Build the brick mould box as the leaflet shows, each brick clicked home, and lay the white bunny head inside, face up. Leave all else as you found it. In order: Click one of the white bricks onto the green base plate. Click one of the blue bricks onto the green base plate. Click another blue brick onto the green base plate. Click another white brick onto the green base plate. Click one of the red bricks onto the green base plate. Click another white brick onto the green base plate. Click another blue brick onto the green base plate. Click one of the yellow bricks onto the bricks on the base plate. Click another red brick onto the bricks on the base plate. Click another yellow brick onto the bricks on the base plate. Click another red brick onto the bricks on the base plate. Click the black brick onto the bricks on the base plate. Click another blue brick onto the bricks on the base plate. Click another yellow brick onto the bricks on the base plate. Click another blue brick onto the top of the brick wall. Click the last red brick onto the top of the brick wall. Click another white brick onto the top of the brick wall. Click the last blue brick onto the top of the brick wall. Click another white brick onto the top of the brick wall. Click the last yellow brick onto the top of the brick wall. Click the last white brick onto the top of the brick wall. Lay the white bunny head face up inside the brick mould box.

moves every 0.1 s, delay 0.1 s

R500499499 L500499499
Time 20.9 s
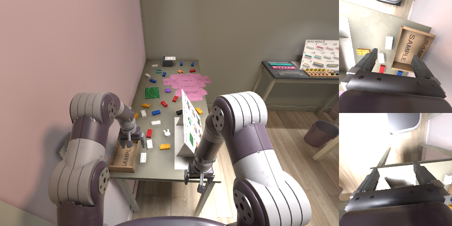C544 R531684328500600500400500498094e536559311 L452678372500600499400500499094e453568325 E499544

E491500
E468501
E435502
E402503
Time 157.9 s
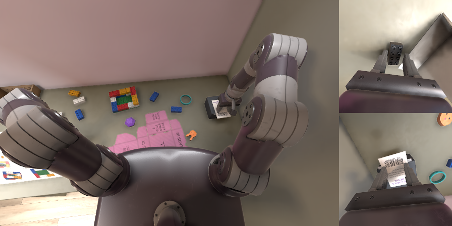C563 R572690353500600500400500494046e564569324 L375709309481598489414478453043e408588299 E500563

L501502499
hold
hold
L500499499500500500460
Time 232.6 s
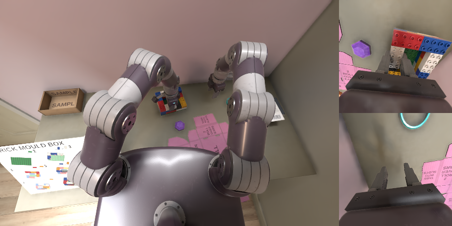C563 R563697386500600500529500404046e558587342 L501700364500600500471500596030e484584330 E500563

L499502499500500500500
R499499500 L499500499
hold
hold
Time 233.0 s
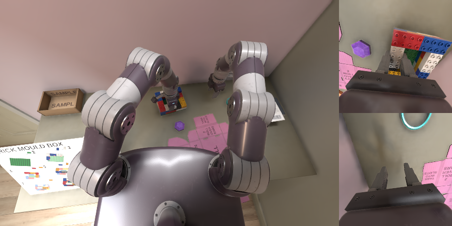C563 R563698385500600500529500404046e557587340 L500700363501600500471500596030e484583329 E500563

L499500498500499501516
hold
hold
hold
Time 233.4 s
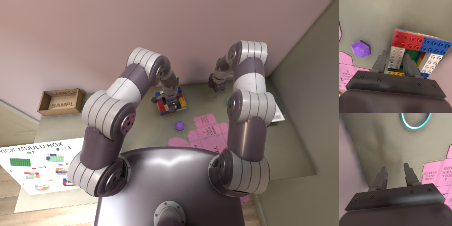C563 R563697385500600500529500404046e557586340 L500700363500600500471500596046e484583329 E500563

hold
L499493499
L499487499
L497483500500501500500
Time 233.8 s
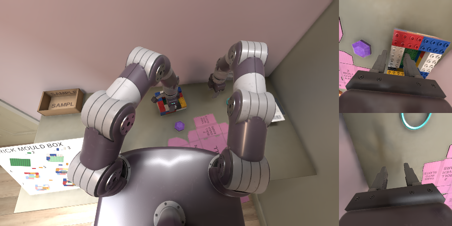C563 R563698385500600500529500404046e557586340 L500698363500600500471500596046e483581328 E500563

L492481501500502500500
L480486504500503500500
L468494507500505500500
L458498510500507500500
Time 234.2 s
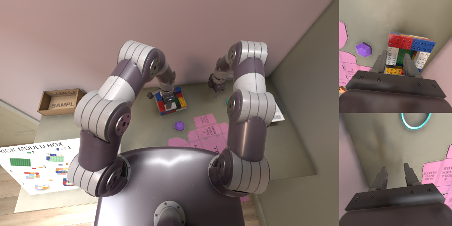C563 R563698385500600500529500404046e557586340 L494692365500600500474499597046e480577327 E500563

L451499511500508500500
L449499512500509500500
L449499512500509501500
L448499513500509501500
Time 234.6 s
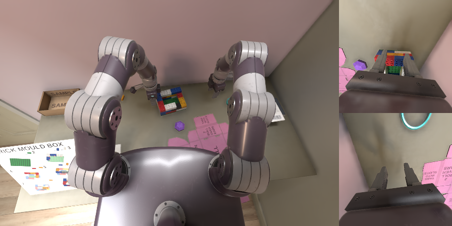C563 R563698385500600500529500404046e557586340 L471692370500600500488500599046e464576332 E500563

L448499513500509501500
L448500512501508501500
L449500512501508501500
L449499512500509501500
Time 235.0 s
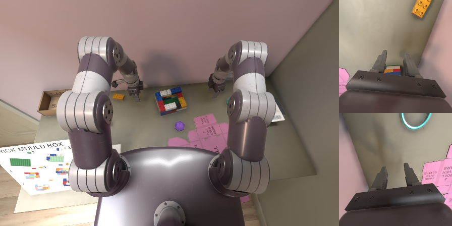C563 R563698385500600500529500404046e558586340 L451692375500600500500500600046e454577334 E500563

L449500513500509501500
L451503512501508501500
L454507511501508501500
L465513509501506501500
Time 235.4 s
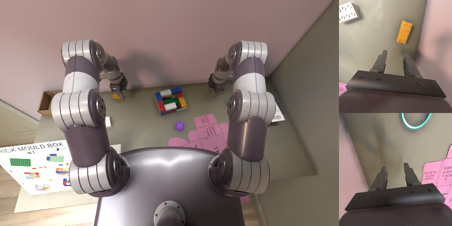C563 R563698385500600500529500404046e558586340 L430693381500600500513500599046e441581335 E500563

L477517506500504501500
L488516502
L496513500
L500507500501500500500
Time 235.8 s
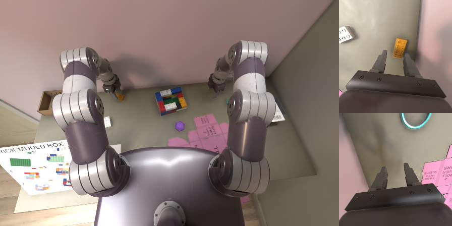C563 R563698385500600500529500404046e558586340 L421700383500600499518501598046e434590337 E500563

hold
hold
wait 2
L501499499
L502499499
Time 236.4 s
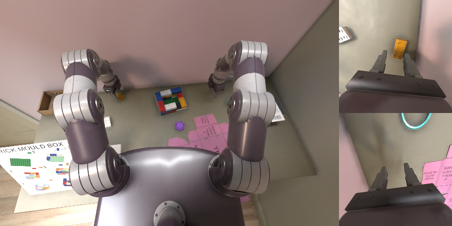C563 R563698385500600500529500404046e558586340 L421701383500600500518500598046e434591338 E500563

hold
hold
hold
L499501501500501500500
L498504503
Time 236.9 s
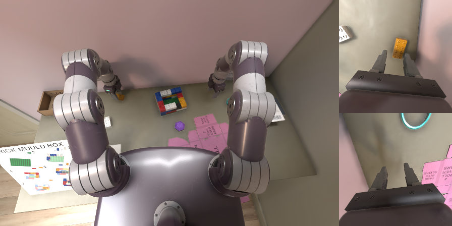C563 R563698385500600500529500404046e558586340 L422701383500600500518500598046e434592338 E500563

L498509505500501500500
L498513506500502500500
L499515504
L500514501
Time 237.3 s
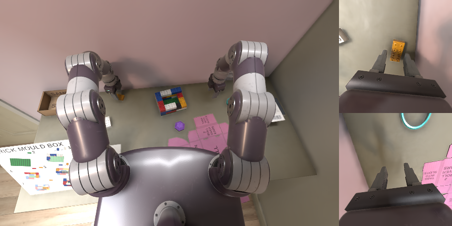C563 R563698385500600500529500404046e558586340 L421706386500600499520501598046e433599340 E500563

L500511499
L500507498
L500503499
hold
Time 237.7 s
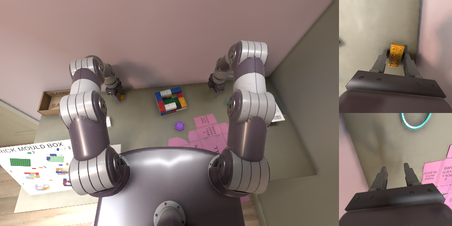C563 R563697385500600500529500404046e558586340 L421711386500600499520500598046e433602340 E500563

hold
L500499499501500500460
L500499499501500500460
L501498499500500500463
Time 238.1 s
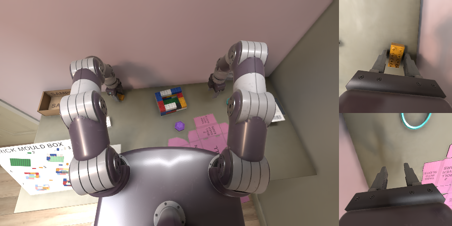C563 R563698385500600500529500404046e558586340 L420711386500600500520500598030e433602340 E500563

L501498499
L500499499
hold
hold
hold
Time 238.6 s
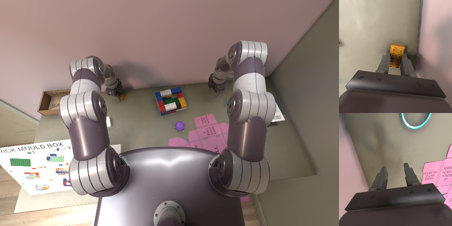C563 R563698385500600500529500404046e558586340 L421711386500600500520500598030e433602340 E500563

L500494499
L500488499
L501481498
L501478498
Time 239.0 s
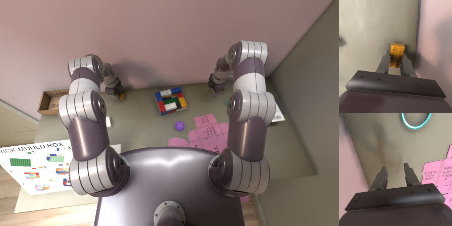C563 R563698385500600500529500404046e558586340 L421707386500600500520500598030e433598339 E500563

L501480498
L501486497
L501492497500499500500
L501497495
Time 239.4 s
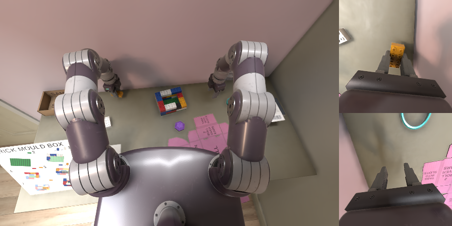C563 R563698385500600500529500404046e558586340 L421701385500600500520500598030e434593338 E500563

L501499495500499500500
L502499494
L502499495500499500500
L501499497
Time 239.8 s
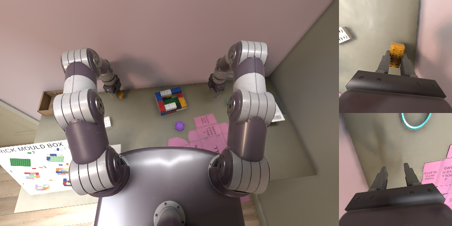C563 R563698385500600500529500404046e558586340 L422701383500600500519500598030e434591338 E500563

hold
hold
L504490498500499500500
L510480497500498500500
L523473495500497500500
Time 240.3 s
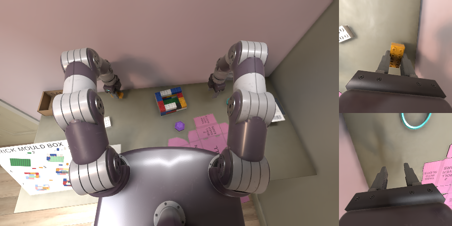C563 R563698385500600500529500404046e558586340 L423698383500600500517500598030e436587337 E500563

L536472492499495500500
L546480491499494500500
L551491490499493499500
L553498490500492499500
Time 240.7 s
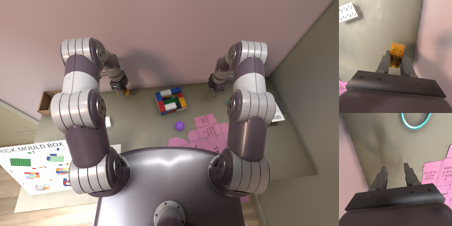C563 R563697385500600500529500404046e558586340 L436689381499600500511500599030e443578335 E500563

L554500491500492499500
L554500490499493499500
L554499489500493499500
L554499489500492499500
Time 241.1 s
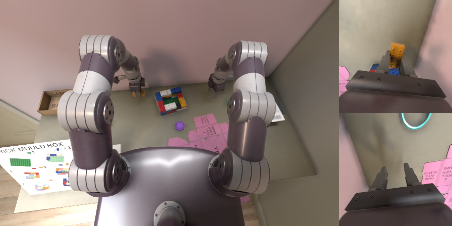C563 R563698385500600500529500404046e557586340 L462688376499600500498500600030e461575332 E500563

L554500490500492499500
L554500490500492499500
L554500490500493499500
L554500490499493499500
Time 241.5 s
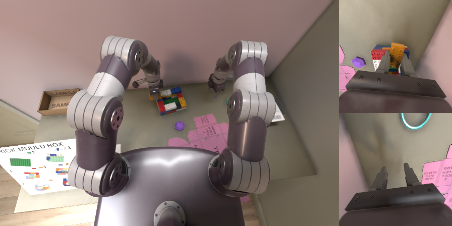C563 R563698385500600500529500404046e557586340 L482688373499600500487500599030e471576331 E500563

L553500490499492499500
L551501491500493499500
L547503492500494499500
L533505493500495499500
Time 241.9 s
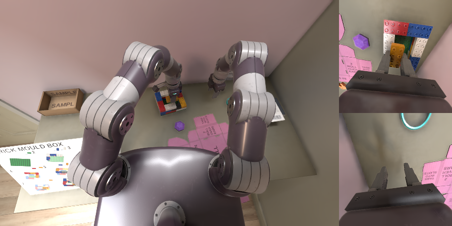C563 R563698385500600500529500404046e557586340 L505689369499600500477500597030e484579327 E500563

L519506496500497499500
L509506498
L502504499
L499502498
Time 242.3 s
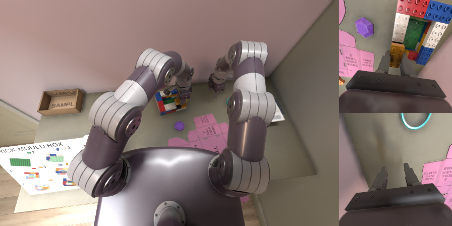C563 R563698385500600500529500404046e557586340 L516692368500600500472500596030e490583326 E500563

hold
hold
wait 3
L498499499
hold
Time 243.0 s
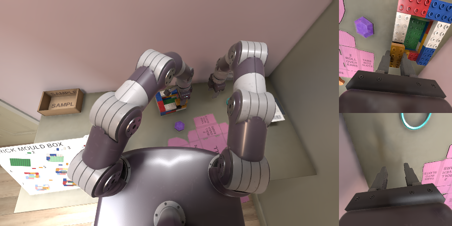C563 R563698385500600500529500404046e557586340 L516692368500600500472500596030e490583326 E500563

hold
hold
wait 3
L500502500500499500500
L501506500
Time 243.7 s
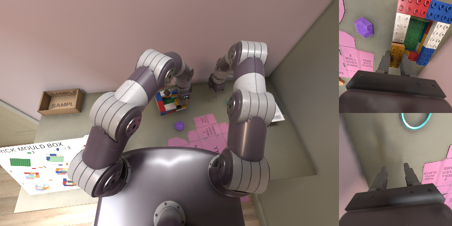C563 R563698385500600500529500404046e557586340 L515692368500600500472500596030e490583326 E500563

L501508500
L500508500
L499508499
L498507499501500500500
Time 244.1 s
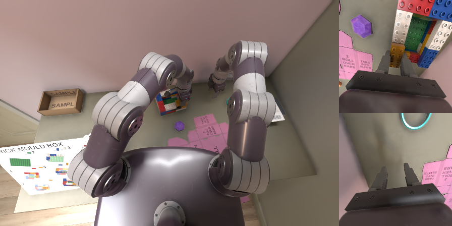C563 R563698385500600500529500404046e557586340 L516697368500600500471500596030e491587327 E500563

L498506499
L498503498
L499502499
L499502499
